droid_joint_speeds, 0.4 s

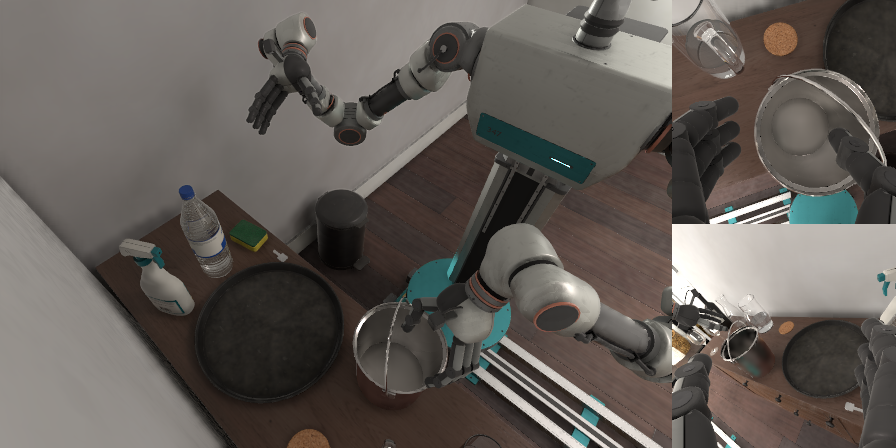R joints 16 35 43 115 -93 95 -97, 483 -413 418, 74 59 -32, 48 -80 -36, 126, tips 0 -75 145, 23 74 147, 0 74 147, -23 74 147. L joints 63 24 -48 95 -130 95 -61, 639 84 267, 45 -18 -88, -37 -93 0, 79, tips 0 50 145, 23 -47 147, 0 -47 147, -23 -47 147. Torso joints 754. Camera 919 134 895, -47 -43 -77, -68 74 0

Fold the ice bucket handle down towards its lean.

[0.00, 0.00, 0.00, 0.00, 0.00, 0.00, 0.01, 0.00, 0.000, 0.000, 0.000, 0.000, 0.000, 0.000, 0.000, 0.000, 0.000, 0.000, 0.000, 0.000, 0.06, -0.25, -0.10, -0.29, -0.15, -0.02, -0.03, 0.37, 0.000, 0.000, 0.000, 0.000, 0.000, 0.000, 0.000, 0.000, 0.000, 0.000, 0.000, 0.000, -0.001]
